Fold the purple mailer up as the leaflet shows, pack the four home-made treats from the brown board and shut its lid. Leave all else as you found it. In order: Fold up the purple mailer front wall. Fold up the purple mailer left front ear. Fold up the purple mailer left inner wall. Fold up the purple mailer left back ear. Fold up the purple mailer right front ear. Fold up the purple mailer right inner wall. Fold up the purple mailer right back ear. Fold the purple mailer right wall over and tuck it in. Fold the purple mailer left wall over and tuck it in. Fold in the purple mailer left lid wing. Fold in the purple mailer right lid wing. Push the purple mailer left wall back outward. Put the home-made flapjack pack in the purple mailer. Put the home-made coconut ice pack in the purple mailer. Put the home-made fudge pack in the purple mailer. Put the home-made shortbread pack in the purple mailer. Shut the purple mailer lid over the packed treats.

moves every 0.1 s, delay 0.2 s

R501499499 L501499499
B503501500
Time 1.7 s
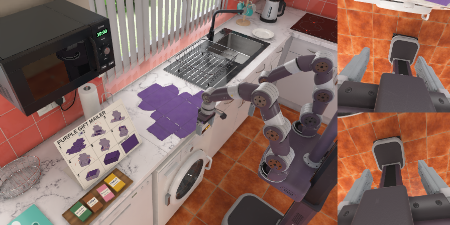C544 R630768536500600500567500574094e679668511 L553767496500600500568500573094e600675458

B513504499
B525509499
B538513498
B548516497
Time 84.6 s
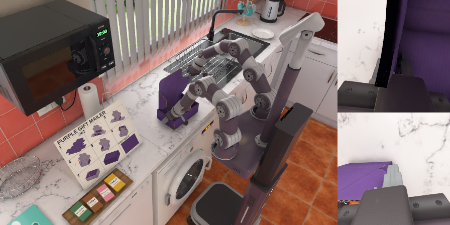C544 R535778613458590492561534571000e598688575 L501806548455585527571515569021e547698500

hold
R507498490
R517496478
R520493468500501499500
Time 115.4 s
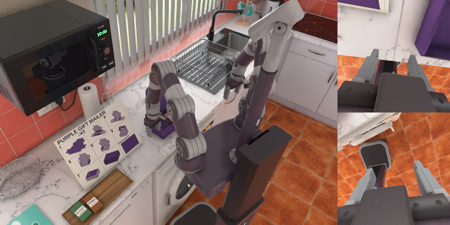C544 R592745542497600507580498560080e599636492 L483781498501600501567499574059e496659474

L465500452
L465500452
L465501453
L465501453
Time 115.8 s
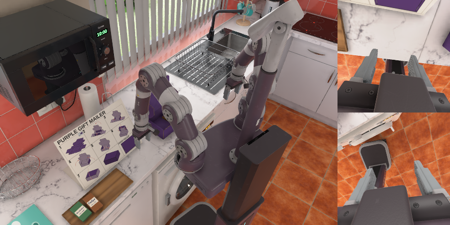C544 R592745542497600507580498560080e599636492 L469781479500600501567499574063e484658462

L464501453
L464501453
L464502454
L464502454499500501503
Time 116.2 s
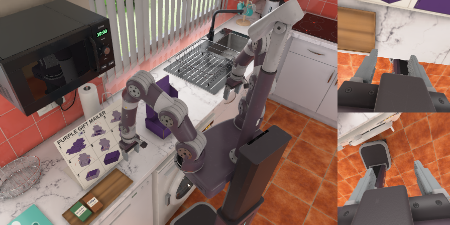C544 R592745542497600507580498560080e599636492 L455782460501600501567499574063e474658448

L463502454
L462503454
L462503455
L462503456
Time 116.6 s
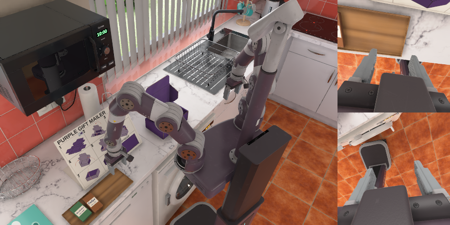C544 R592745542497600507580498560080e599636492 L441783441500600501567499574066e467661434

L461503457
L459508460
L456514466
L464514477
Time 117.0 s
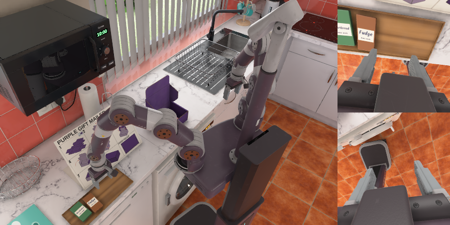C544 R592745542497600507580498560080e599636492 L425785423500600501567499574066e460667422

L482507489
hold
hold
hold
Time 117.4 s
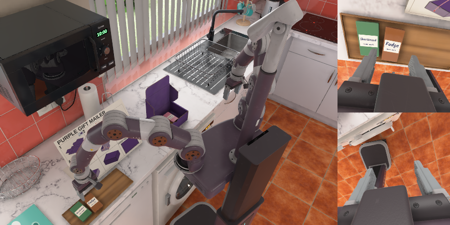C544 R592745542497600507580498560080e599636492 L411790412501600501567499574066e454677416

hold
L500500499
L499500499
hold
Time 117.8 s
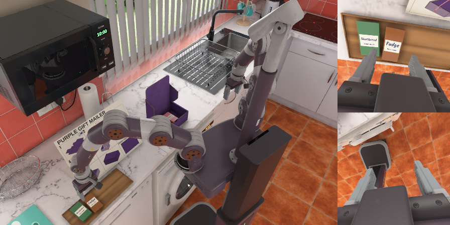C544 R592745542497600507580498560080e599636492 L412789412500600500567500574066e454677416

hold
hold
L498512505500500500490
L494525509
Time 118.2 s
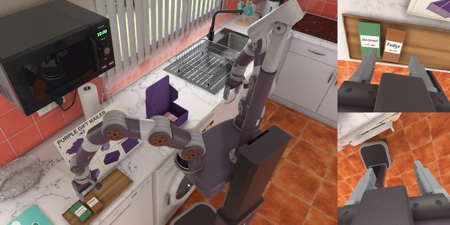C544 R592745542497600507580498560080e599636492 L411789412500600500567500574066e454677415

L494532509
L496531506
L499525502
L501517500
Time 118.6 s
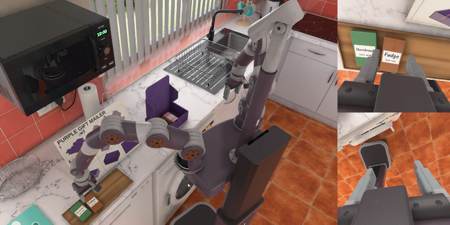C544 R592745542497600507580498560080e599636492 L409800415500600500567500574056e451685417

L502512500
L502509500
L502505500
hold
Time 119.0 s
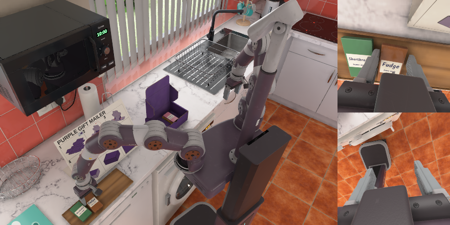C544 R592745542497600507580498560080e599636492 L409807415500600500567500574056e449692417

hold
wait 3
L502498500
hold
hold
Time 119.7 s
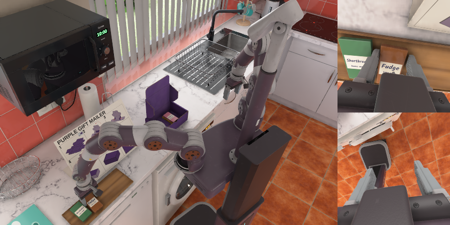C544 R592745542497600507580498560080e599636492 L409808415500600500567500574056e448693417

hold
L501499500500500500485
hold
hold
hold
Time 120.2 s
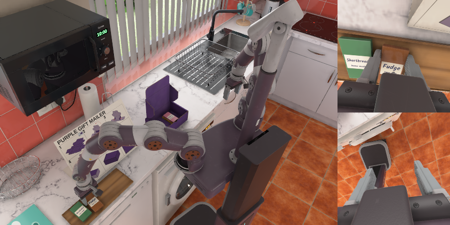C544 R592745542497600507580498560080e599636492 L409808415500600500567500574050e448693417

hold
L502476500
L504455502
L513447510
L525453519
L532462528
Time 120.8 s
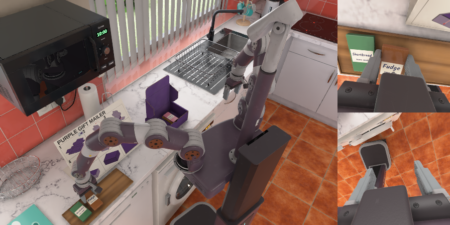C544 R592745542497600507580498560080e599636492 L409800415499600500567500574049e451685417

L536473534
L539485538
L539492540
L540496541
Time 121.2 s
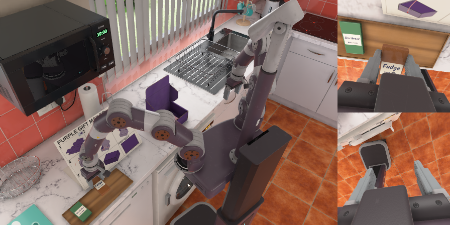C544 R592745542497600507580498560080e599636492 L420784426499600500567501574049e459668425

L540497541
L541497542
L541497542
L540497542
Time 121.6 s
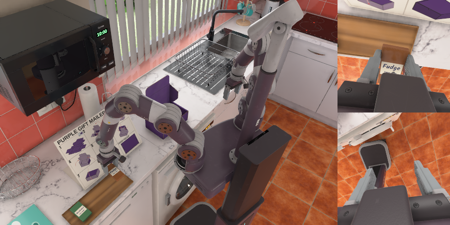C544 R592745542497600507580498560080e599636492 L435782443499600499567501574049e466662436

L539498542
L539498542
L540498542
L540499542
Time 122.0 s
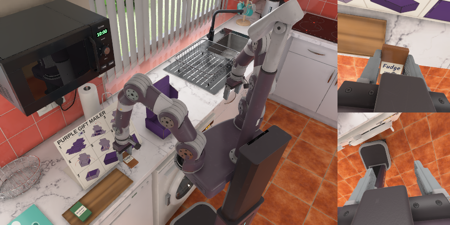C544 R592745542497600507580498560080e599636492 L451782461499600499567501574049e474659449

L539499542
L539498542
L539498542
L539498543
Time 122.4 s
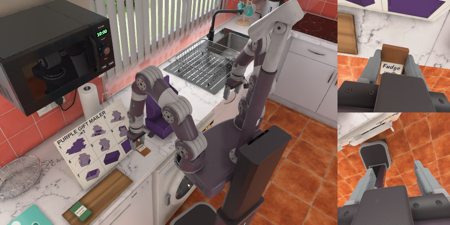C544 R592745542497600507580498560080e599636492 L466781479499600499567501574049e484659462

L538499543
L538499542
L537499543
L536499545503500500500
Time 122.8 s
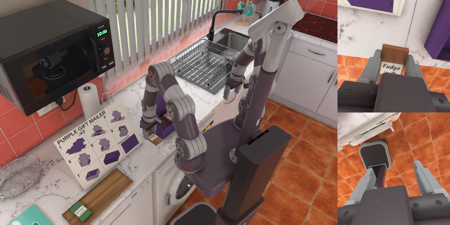C544 R592745542497600507580498560080e599636492 L481781497499600499567501574049e496660473

L534501547506500500500
L530502549508500501500
L523503551508500501500
L512504551503500502500
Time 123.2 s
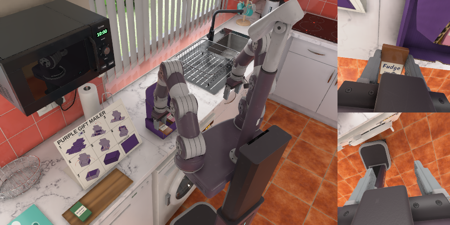C544 R592745542497600507580498560080e599636492 L495782516498600502567500575049e506664481

L501508549497500501500
L490520538495500499500
L485534525496500497500
L488543512498500497500
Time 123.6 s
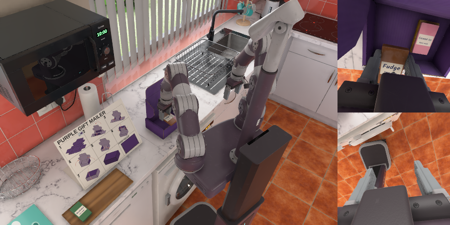C544 R592745542497600507580498560080e599636492 L500784537496600505567499575049e510674490

L495544503
L500535499
L501523498
L500515499
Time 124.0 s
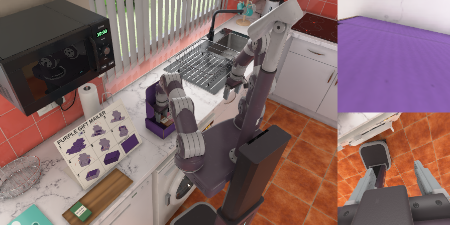C544 R592745542497600507580498560080e599636492 L495800544500600499567501575049e506693497

L500511499
L500506499
hold
L500500499
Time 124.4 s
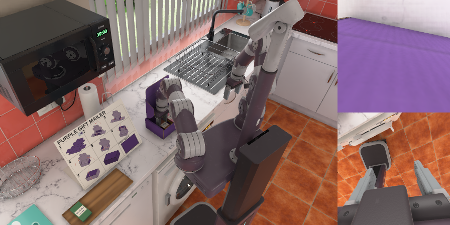C544 R592745542497600507580498560080e599636492 L495809544500600500567500575049e506699499

hold
L500500499500500500510
hold
hold
hold
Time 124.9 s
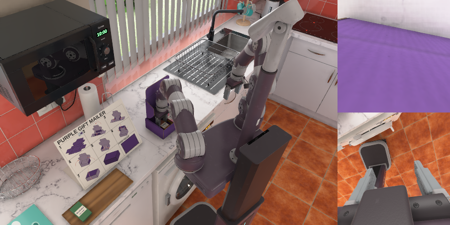C544 R592745542497600507580498560080e599636492 L495809544500600500567500575060e506700499

L500498498
L500492498
L499485499
L499481499
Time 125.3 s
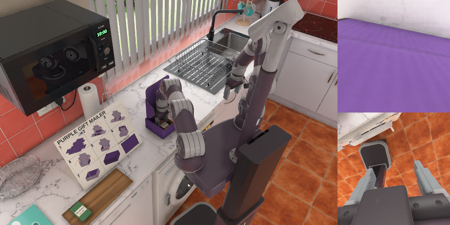C544 R592745542497600507580498560080e599636492 L495809544500600500567500575059e506700499

L501479497
L506467491
L511456483
L511456471
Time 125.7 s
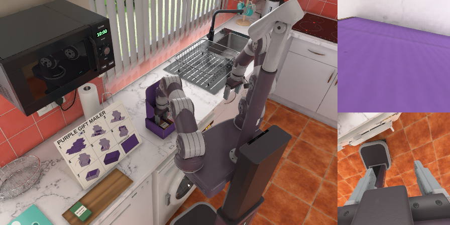C544 R592745542497600507580498560080e599636492 L495802544500600500567500575059e506694498

L507464460
L496475452
L485485447
Re500501500 L477492446e483474479
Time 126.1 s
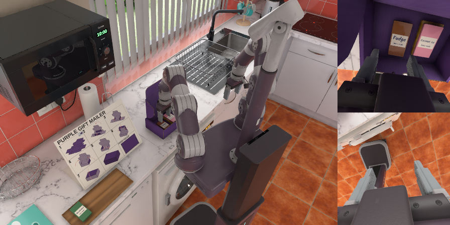C544 R592745542497600507580498560080e599636492 L500786534499600501567500575059e509674490

L473494448
L470496450
L467499451499499500500
L466500452
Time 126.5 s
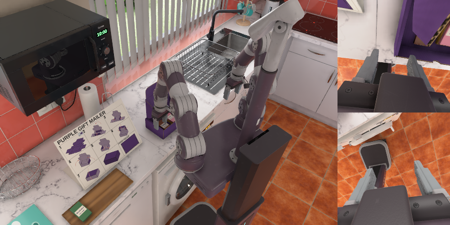C544 R592745542497600507580498560080e599636492 L492781513500600501567499574059e503663480

L465500452499498500504
L464500452
L464500452
L464500453499499501500
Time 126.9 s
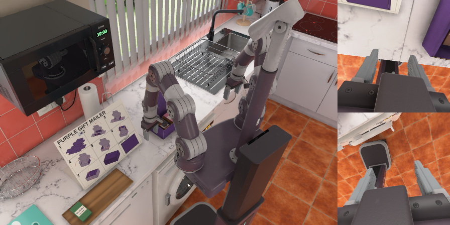C544 R592745542497600507580498560080e599636492 L479781493500600501566499575063e493659470

L464500454499498501500
L464501453
L463501453499499501504
L463501454499499501500
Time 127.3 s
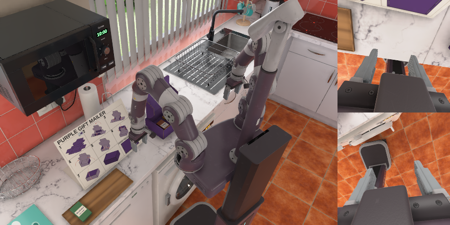C544 R592745542497600507580498560080e599636492 L465781474501600501564499577063e482658458

L463501454499498501500
L462501454
L462501454
L462502455499499501500
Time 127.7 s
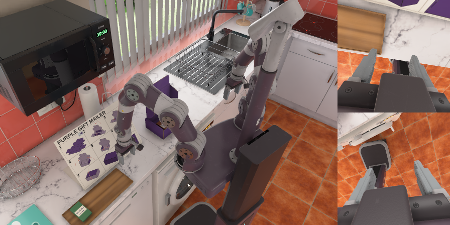C544 R592745542497600507580498560080e599636492 L450782455501600501563499578067e473659444

L462502455499498501504
L462502456
L461502456
L461502456499499501500
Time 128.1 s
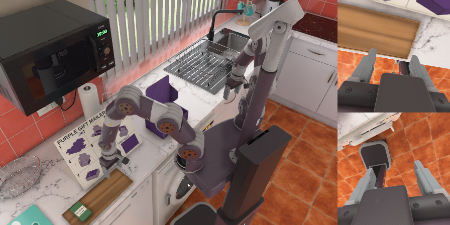C544 R592745542497600507580498560080e599636492 L435783436500600501562499579071e465663431

L461502456499498501500
L461503457
L460505458499499501500
L458510464
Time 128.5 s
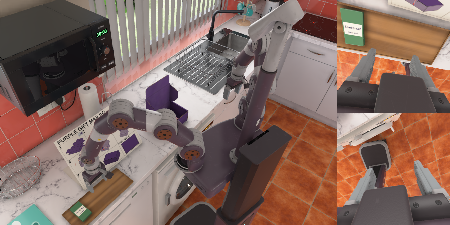C544 R592745542497600507580498560080e599636492 L420784418501600501561499580071e459669419

L458514471
L473511483
L490505493
hold
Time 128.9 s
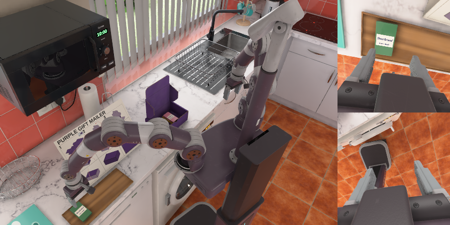C544 R592745542497600507580498560080e599636492 L403788403501600501560499580071e452682410

L501498500
L501500500499500501494
L501513497
L503526496500500500500
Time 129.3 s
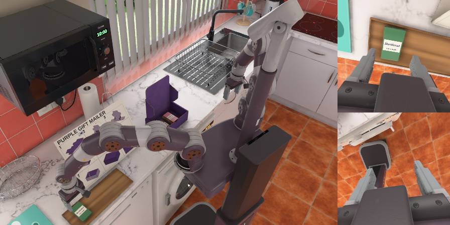C544 R592745542497600507580498560080e599636492 L400789401500600500560500580071e451685409

L503532496
L502530498
L502524499
L502516500
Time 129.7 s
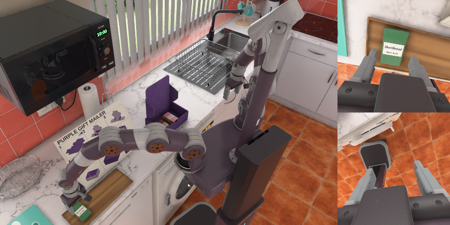C544 R592745542497600507580498560080e599636492 L401798400500600500560500580065e450692408

L502511500
L501509500
hold
L501501500
